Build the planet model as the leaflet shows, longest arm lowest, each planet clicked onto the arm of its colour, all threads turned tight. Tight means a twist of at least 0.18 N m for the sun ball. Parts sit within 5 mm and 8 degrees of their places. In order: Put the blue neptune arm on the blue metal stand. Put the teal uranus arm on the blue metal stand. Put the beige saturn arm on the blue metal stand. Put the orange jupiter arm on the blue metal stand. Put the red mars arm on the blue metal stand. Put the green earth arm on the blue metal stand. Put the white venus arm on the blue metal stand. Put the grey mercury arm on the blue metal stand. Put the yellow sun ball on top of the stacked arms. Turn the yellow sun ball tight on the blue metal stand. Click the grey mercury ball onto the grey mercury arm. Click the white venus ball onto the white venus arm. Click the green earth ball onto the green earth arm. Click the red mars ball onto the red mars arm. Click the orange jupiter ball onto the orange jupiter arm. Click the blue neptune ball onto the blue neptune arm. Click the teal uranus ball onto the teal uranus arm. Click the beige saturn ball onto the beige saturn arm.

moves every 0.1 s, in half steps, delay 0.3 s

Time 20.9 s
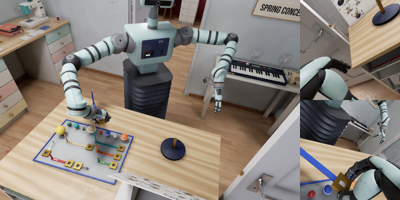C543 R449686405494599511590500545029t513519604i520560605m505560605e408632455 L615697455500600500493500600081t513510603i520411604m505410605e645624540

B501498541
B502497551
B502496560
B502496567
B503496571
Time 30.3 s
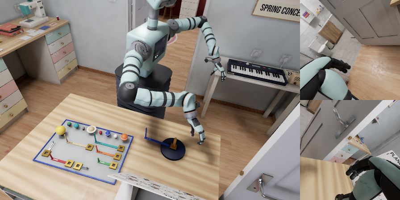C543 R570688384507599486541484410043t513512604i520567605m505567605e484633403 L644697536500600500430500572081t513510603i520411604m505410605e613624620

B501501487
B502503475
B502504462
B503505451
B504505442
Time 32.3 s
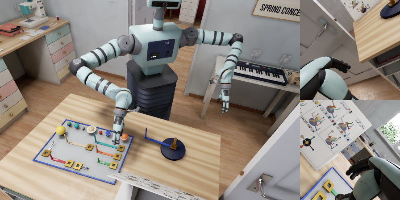C543 R473688381496599485476484404043t513512604i520567605m505567605e417633449 L626697453500600500491500600081t513510603i520411604m505410605e654624538

hold
R501514504
R505534505
R507554507500502500500
R507570509
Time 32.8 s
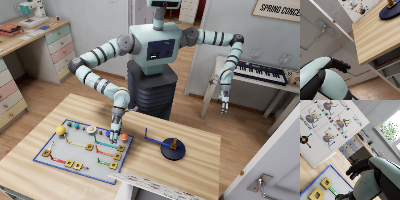C543 R471688381496599485475484404043t513512604i520567605m505567605e417634451 L625697452500600500492500600081t513510603i520411604m505410605e654624537

R505574507
R503568505498500500500
R501552504
R499534504
R500514502
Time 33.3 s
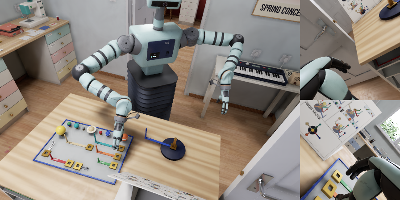C543 R473704383495599485474485405043t513512604i520567605m505567605e419643450 L625697452500600500492500600081t513510603i520411604m505410605e654624537

R500502502
hold
hold
hold
hold
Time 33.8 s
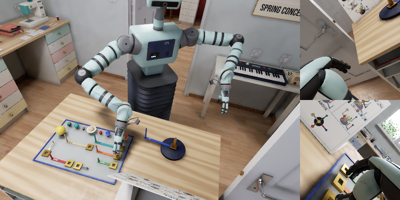C543 R473713383496599484474484405043t513512604i520567605m505567605e421648450 L625697452500600500492500600081t513510603i520411604m505410605e654624537

R498498502
R496498501
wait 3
R500508502
R502520502500502498500
R502520502
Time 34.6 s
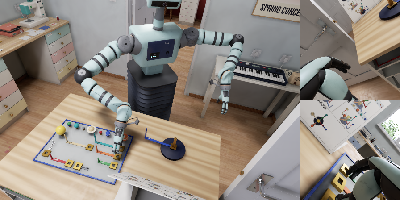C543 R473713383496599484474484405043t513512604i520567605m505567605e421648450 L625697452500600500492500600081t513510603i520411604m505410605e654624537

R500514502
R500510502e505502497
R499508504
R495502505
R491498507
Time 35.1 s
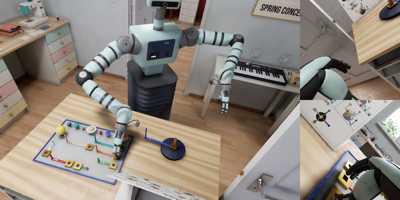C543 R473718383496599485473484405043t513512604i520567605m505567605e422651451 L625697452500600500492500600081t513510603i520411604m505410605e654624537

R489496508
R486498510
R486498510
R489496508
R489496508
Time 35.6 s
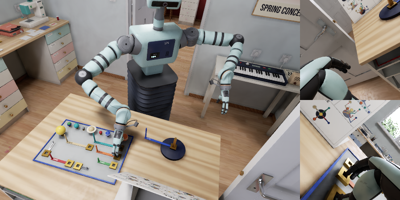C543 R471719384496599485473484405043t513512604i520567605m505567605e421650451 L625697452500600500492500600081t513510603i520411604m505410605e654624537

R489498508
R493498507
R497496504
R501484504502500498500
R503474507505500495500
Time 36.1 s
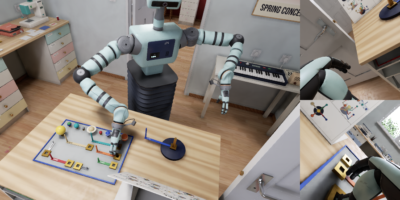C543 R468719386496599485473484405043t513512604i520567605m505567605e418649453 L625697452500600500492500600081t513510603i520411604m505410605e654624537

R501472518510498485500
R500476528516498478500
R498482528513500482500
R497486520510500487500
R498490510
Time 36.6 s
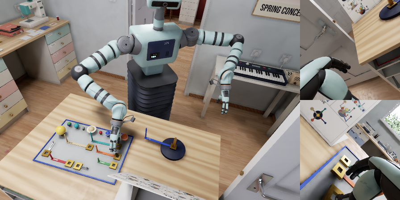C543 R468714389504599490473492404043t513512604i520567605m505567605e416645454 L625697452500600500492500600081t513510603i520411604m505410605e654624537

R499494504503500496500
hold
R500498502
R500500502500498500500
R499510504500494500500
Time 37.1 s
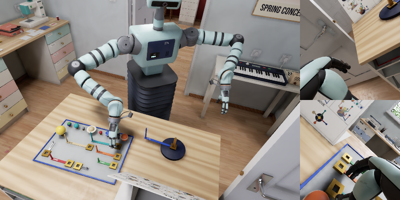C543 R468712392513599497473501404043t513512604i520567605m505567605e412640456 L625697452500600500492500600081t513510603i520411604m505410605e654624537

R499522506498492500500
R499526506498492502500
R499522504
R500518502
R500514502
